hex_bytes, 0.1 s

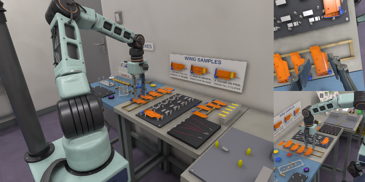R -12 373 866, 0 100 0, -73 0 -69, 49. Base. Camera 423, -3 38 92, 100 7 0

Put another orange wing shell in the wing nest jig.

800800800800800800A51800800800
